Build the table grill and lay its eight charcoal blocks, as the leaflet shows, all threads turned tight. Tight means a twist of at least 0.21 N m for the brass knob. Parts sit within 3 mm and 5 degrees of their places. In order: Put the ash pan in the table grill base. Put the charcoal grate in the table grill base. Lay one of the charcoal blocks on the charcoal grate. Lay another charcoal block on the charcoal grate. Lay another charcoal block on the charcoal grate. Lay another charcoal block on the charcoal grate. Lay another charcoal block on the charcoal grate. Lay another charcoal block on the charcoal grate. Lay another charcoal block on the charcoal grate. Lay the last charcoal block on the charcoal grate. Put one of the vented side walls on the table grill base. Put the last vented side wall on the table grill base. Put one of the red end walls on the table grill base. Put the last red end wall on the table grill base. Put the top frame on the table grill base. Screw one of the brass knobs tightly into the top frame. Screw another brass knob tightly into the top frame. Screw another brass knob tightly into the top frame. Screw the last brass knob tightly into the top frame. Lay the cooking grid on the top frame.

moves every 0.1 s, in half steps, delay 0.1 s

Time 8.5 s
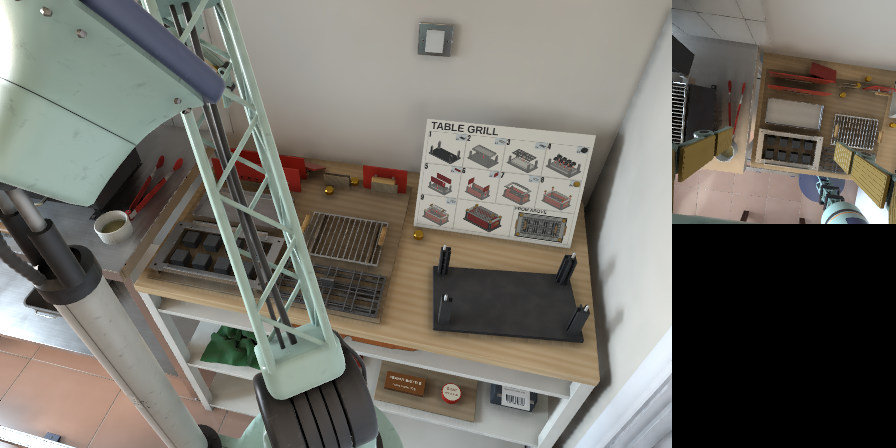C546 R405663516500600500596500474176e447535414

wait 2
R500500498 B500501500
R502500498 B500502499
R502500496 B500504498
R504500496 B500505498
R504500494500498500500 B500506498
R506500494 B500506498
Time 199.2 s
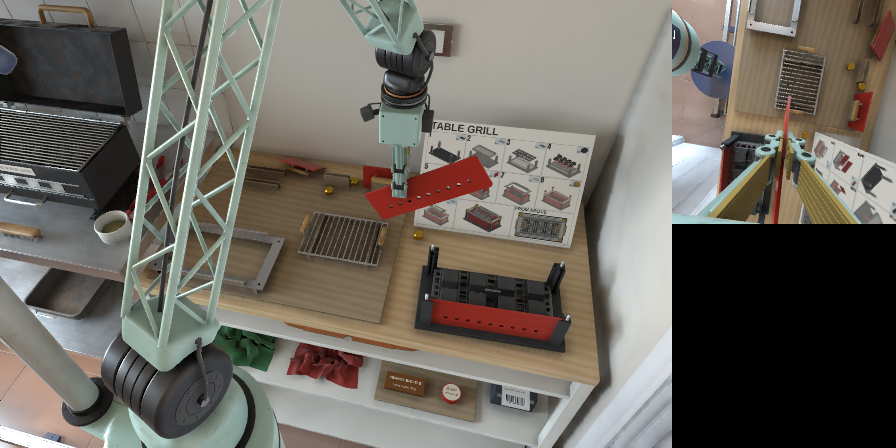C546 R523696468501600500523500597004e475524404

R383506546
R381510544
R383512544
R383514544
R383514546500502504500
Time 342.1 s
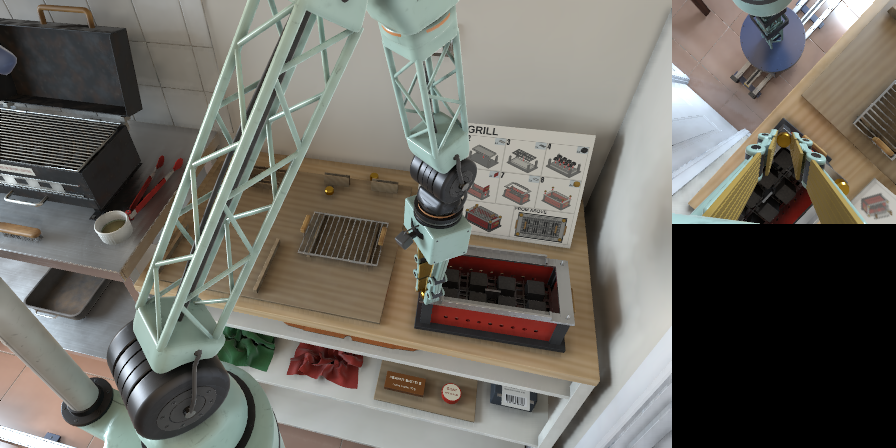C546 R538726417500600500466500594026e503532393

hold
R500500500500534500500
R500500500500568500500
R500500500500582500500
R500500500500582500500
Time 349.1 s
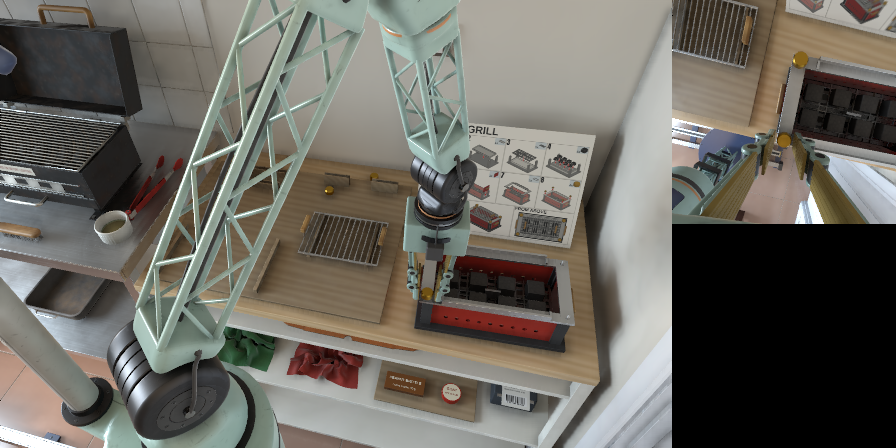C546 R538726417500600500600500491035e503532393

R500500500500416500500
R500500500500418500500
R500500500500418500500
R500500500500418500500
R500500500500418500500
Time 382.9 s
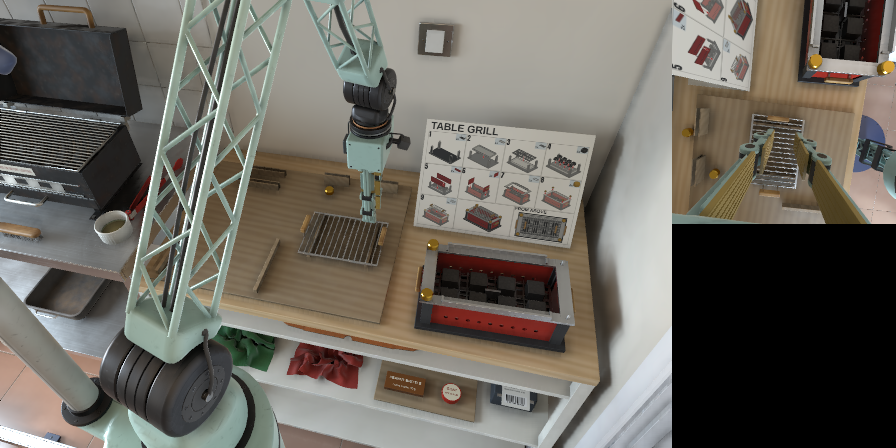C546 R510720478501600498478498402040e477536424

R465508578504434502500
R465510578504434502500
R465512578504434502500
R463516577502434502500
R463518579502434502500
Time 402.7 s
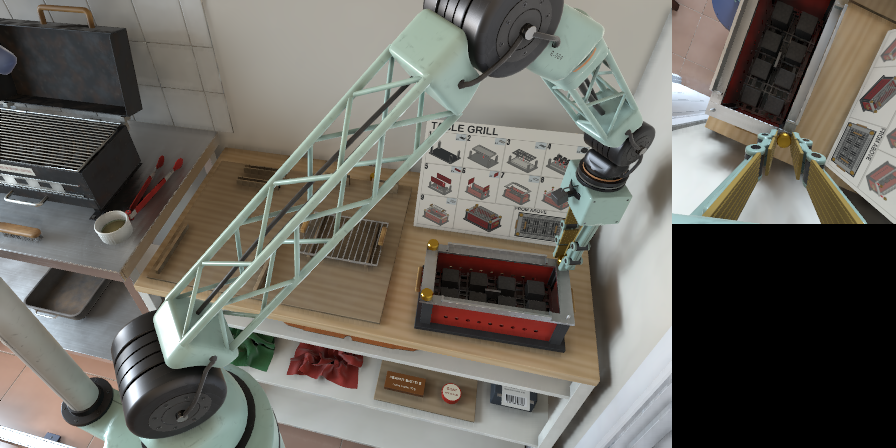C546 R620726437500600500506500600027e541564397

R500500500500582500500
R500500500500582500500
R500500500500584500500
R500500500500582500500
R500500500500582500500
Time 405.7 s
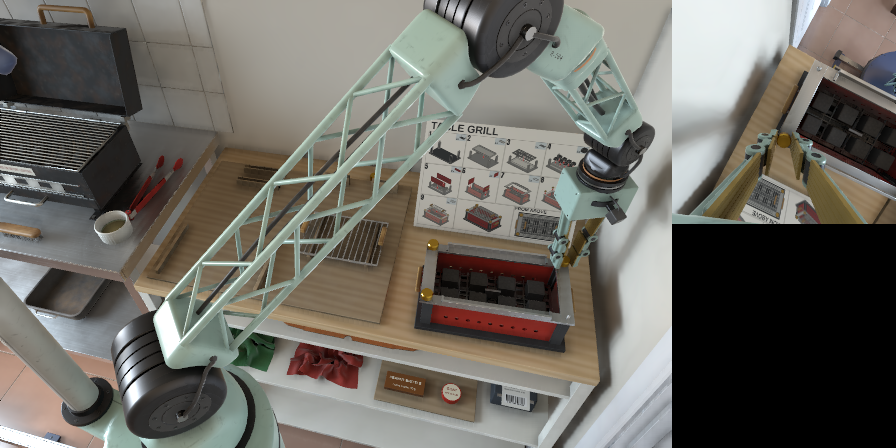C546 R620727437500600500400500499027e541564397

R500500502500582500500
R500500502500582500500
R500500502502570500500
R500500502500548500510
R500500500500528500508
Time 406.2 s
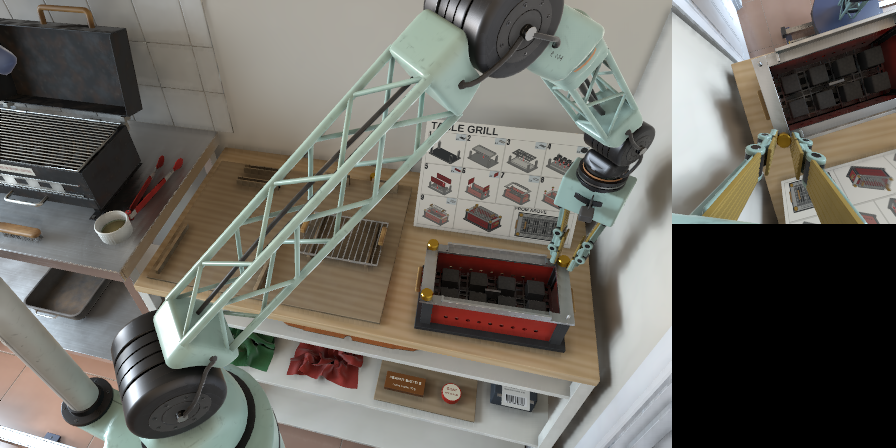C546 R620727437500600500425500567027e541564397

hold
hold
hold
R500500500502478500500
R500498500500444500500
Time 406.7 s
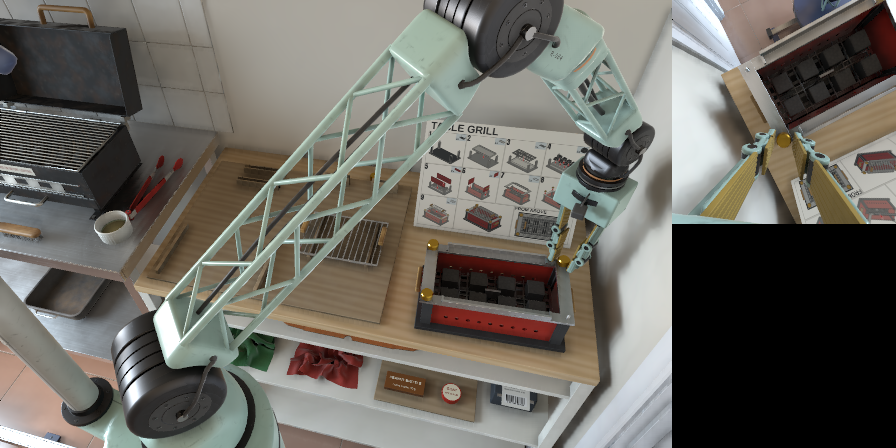C546 R620727437500600500434500575035e541564398

R500500500500424500500
R500500502500418500500
R500500500500418500500
R500500500500416500500
R500500500500416500500
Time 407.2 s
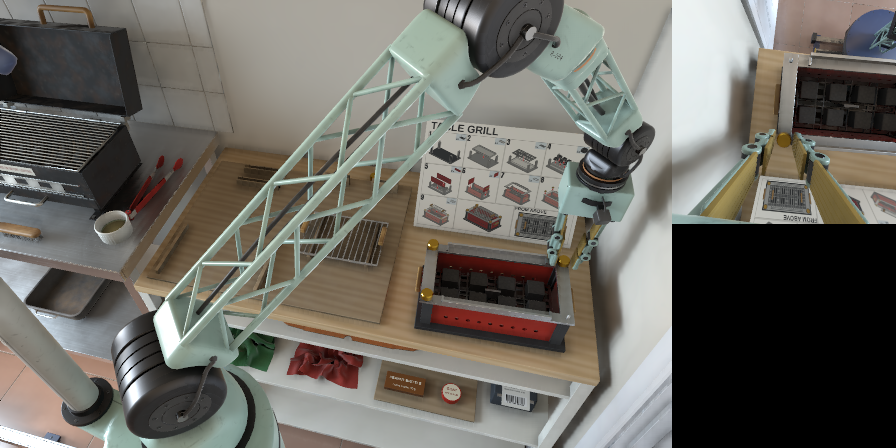C546 R620726437500600500402500520035e541564397

R500500500500418500500
R500500500500418500500
R500500500500418500500
R500500500500418500500
R500500500500418500500
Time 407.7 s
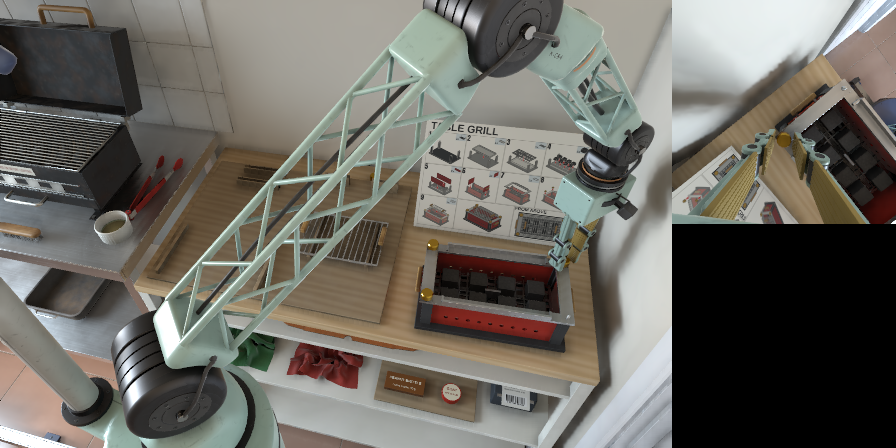C546 R620727437500600500416500446035e541564398

R500500500500418500500
R500500500500416500500
R500498500500418500500
R500500500500418500500
R500500500500418500500
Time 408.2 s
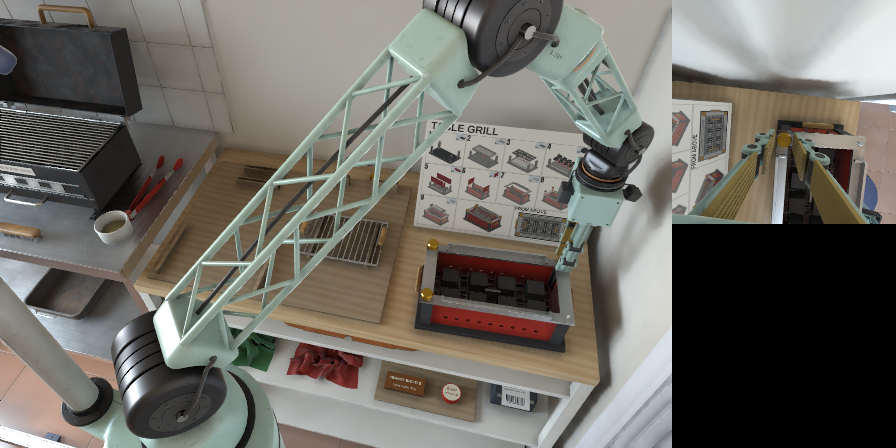C546 R620726437500600500478500402035e541563397

R500500500500418500500
R500500500500418500500
R500500500500418500500
R500500500500418500500
R500500498500418500500
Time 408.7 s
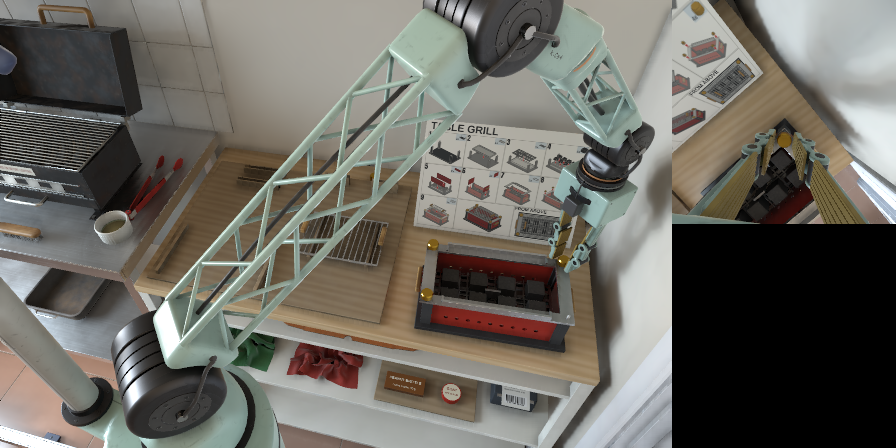C546 R620726437500600500553500415035e541564397

R500500498500418500500
R500500500500418500500
R500500500500418500500
R500500500500418500500
R500500500500418500500
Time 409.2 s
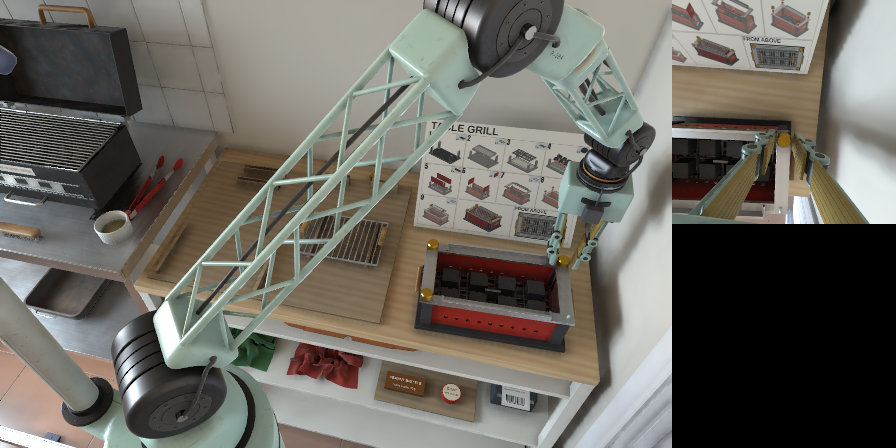C546 R620726437500600500597500476035e541564397

R500500500500416500500
R500500500500418500500
R500500500500418500500
R500500500500418498500
R500500500500418498500
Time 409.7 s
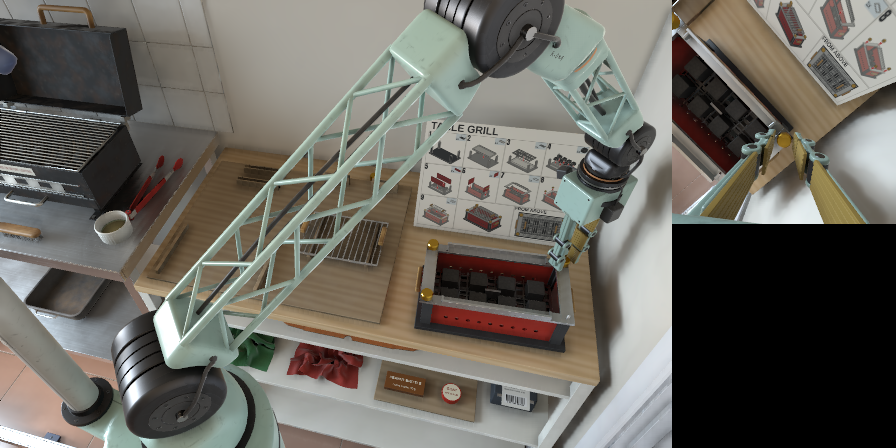C546 R620726437499600500586500551035e541564397

R500498500500418500500
R500500500500416500500
R500500500500418500500
R500500500500418500500
R500500500500424500500
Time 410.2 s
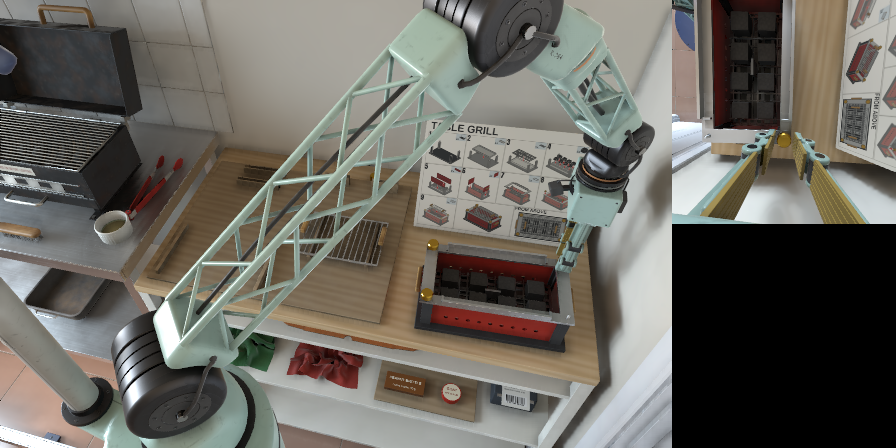C546 R620726437500600500526500597035e541563397

R500500500500442500500
R500500500500464500500
R500500500500484500500
hold
hold
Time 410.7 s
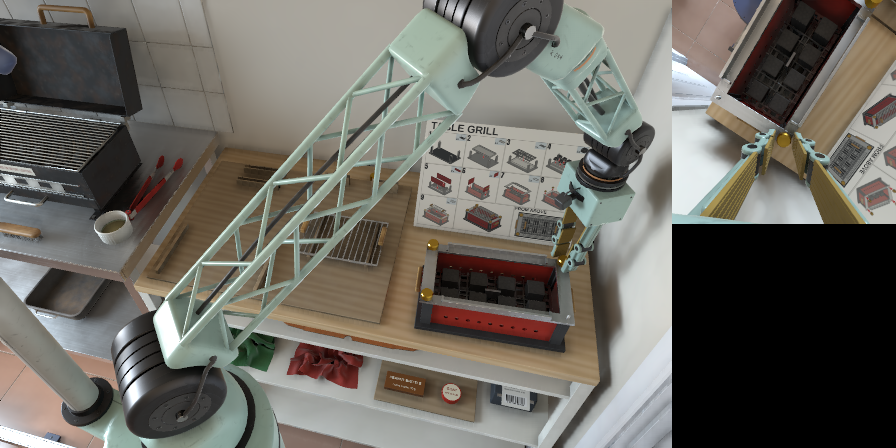C546 R620726437500600500480500598035e541563397

R500500500500500500465
hold
hold
hold
hold
hold
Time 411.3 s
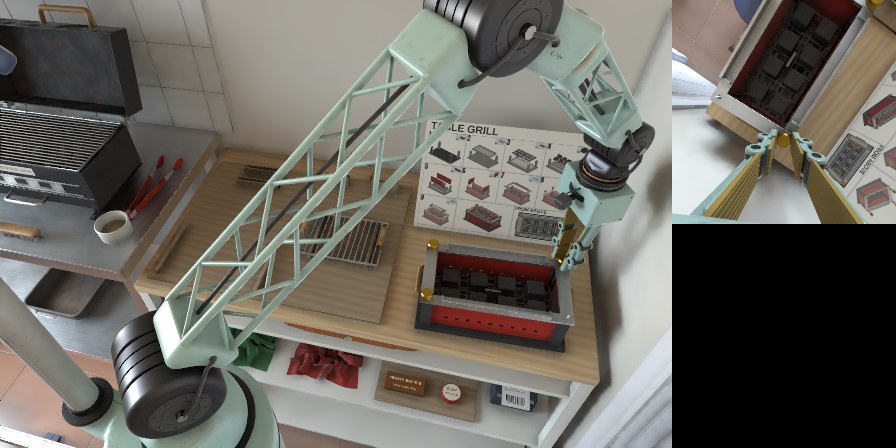C546 R620726437500600500480500598027e541563397

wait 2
R500500500500536500500
R500500500500570500500
R500500500500582500500
R500500500500582500500
R500500500500582500500
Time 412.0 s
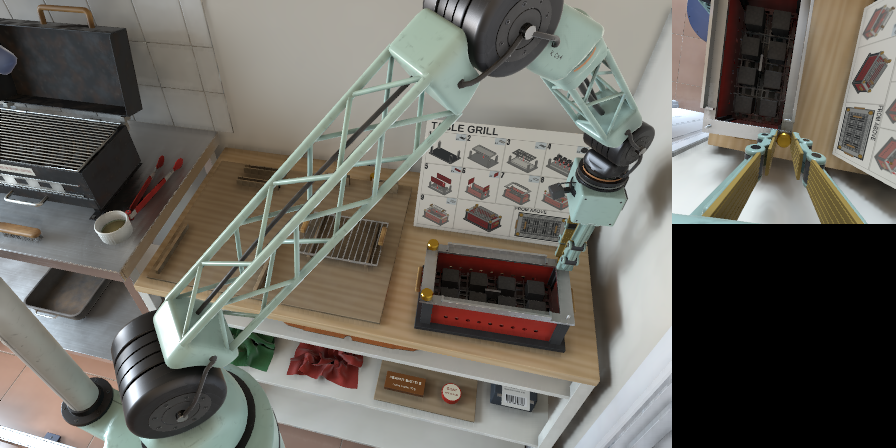C546 R620726437500600500528500596027e541563397

R500500500500582500500
R500500500500582500500
R500500500500582500500
R500500500500582500500
R500500500500584500500
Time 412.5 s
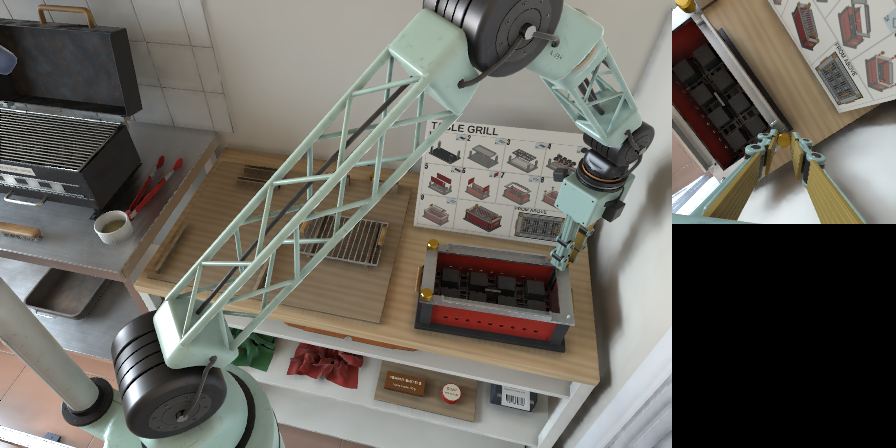C546 R620726437500600500587500549027e541563397

R500500500500584500500
R500500500500582500500
R500500500500582500500
R500500500500582500500
R500500500500582500500
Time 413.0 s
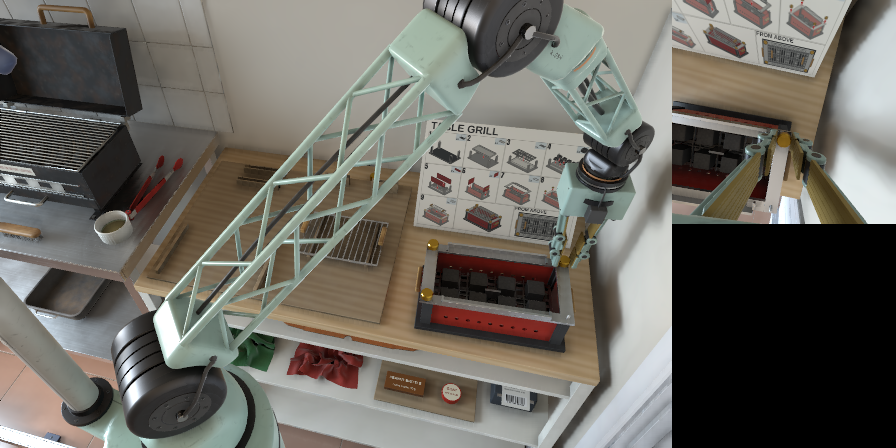C546 R620726437500600500597500474027e541564397

R500500500500582500500
R500500500500582500500
R500500500500584500500
R500500500500584500500
R500500500500582500500
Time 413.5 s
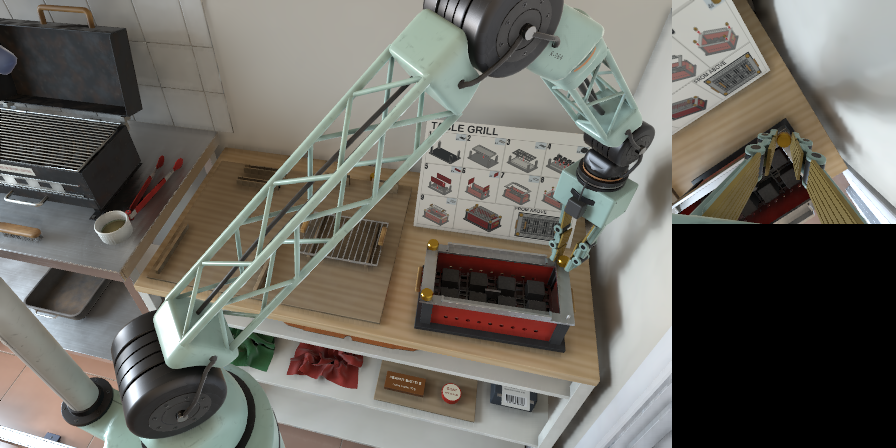C546 R620726437500600500551500414027e541564397

R500500500500582500500
R500500500500582500500
R498500500500582500500
R498500500500584500500
R500500500500582500500
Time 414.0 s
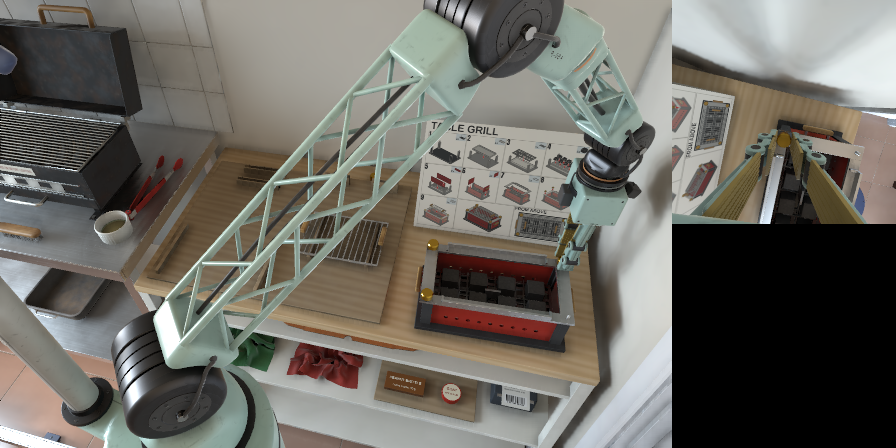C546 R620726437500600500476500403027e541564397

R500500500500582500500
R500500500500582500500
R500500500500584500500
R500500500500584500500
R500500500500582500500
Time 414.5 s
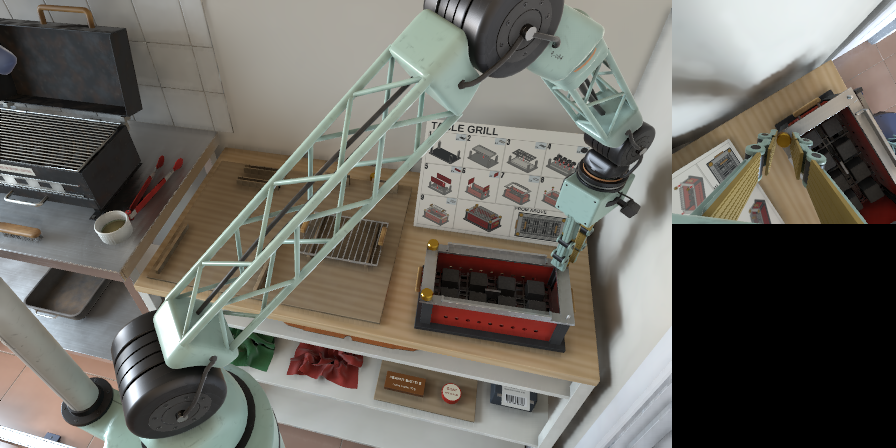C546 R620726437500600500415500447027e541564397

R500500502500582500500
R500500502500582500500
R500500500500582500500
R500500500500582500500
R500500500500582500500
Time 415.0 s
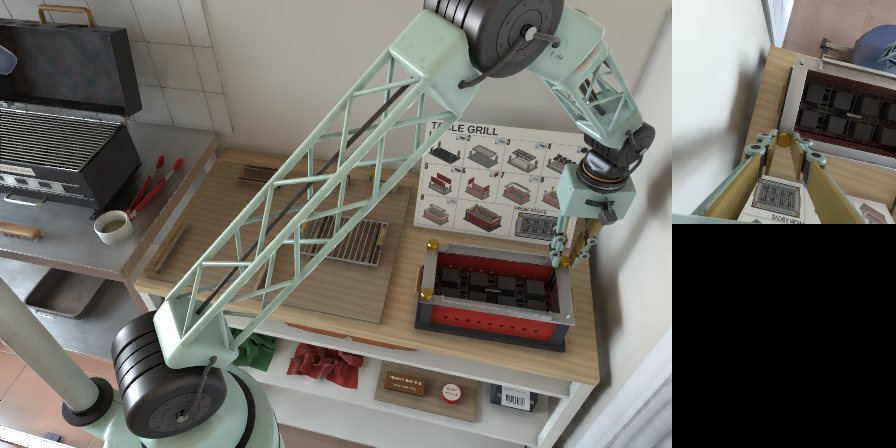C546 R620727437500600500402500522027e541564397

R500500502500582500500
R500500500500570500500
R500500500500550500510
R500500500500528500508
hold
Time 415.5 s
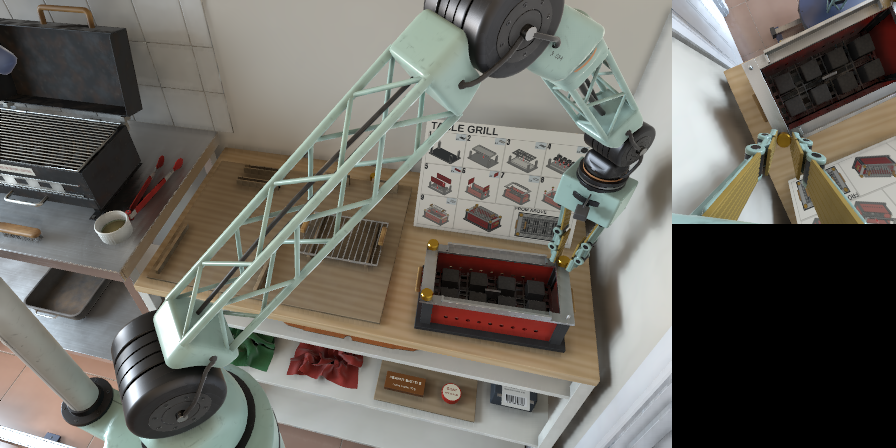C546 R620727437500600500432500574027e541564397

R500500500500502500500
hold
R500500500500478500500
R500500500500444500500
R500500500500424500500
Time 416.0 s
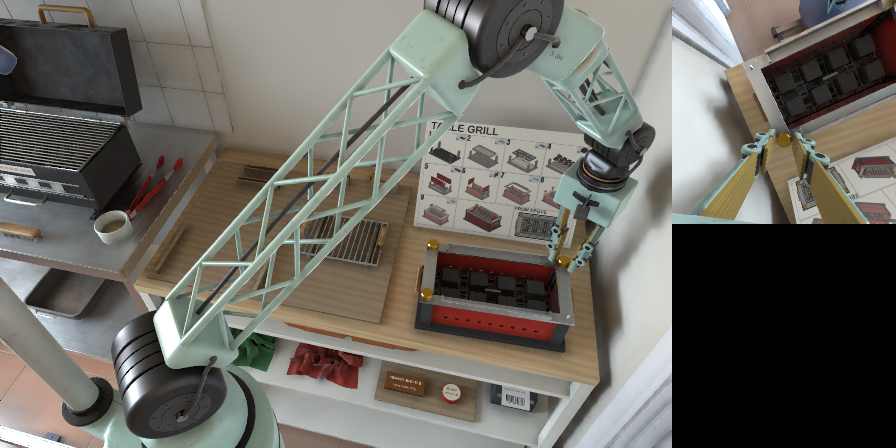C546 R620727437500600500426500567035e541564397

R500500500500418500500
R500500500500416500500
R500500500500416500500
R500500500500418500500
R500500500500418500500
